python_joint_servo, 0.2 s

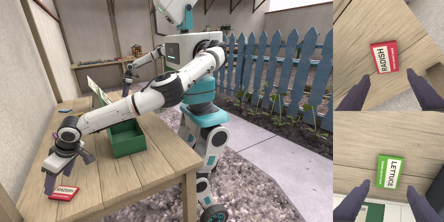R joints 109 99 -128 93 -89 51 -13, 393 -577 64, 34 4 -94, -12 99 0, 76. L joints 76 34 -92 47 -80 46 -22, 712 293 65, 45 -25 -86, 48 88 0, 76. Torso joints 384. Base. Camera 452 855 510, -26 -88 -40, -95 32 -8
right.servo_j([1.904, 1.721, -2.241, 1.627, -1.557, 0.892, -0.227])
right.gripper.move(0.076)
left.servo_j([1.328, 0.601, -1.600, 0.812, -1.403, 0.803, -0.389])
left.gripper.move(0.076)
torso.move(0.384)
base.move(0.000, 0.000, 0.000)

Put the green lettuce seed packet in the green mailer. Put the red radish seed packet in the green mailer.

right.servo_j([1.742, 1.659, -2.230, 1.587, -1.501, 0.740, -0.241])
right.gripper.move(0.072)
left.servo_j([1.266, 0.552, -1.584, 0.728, -1.382, 0.760, -0.450])
left.gripper.move(0.072)
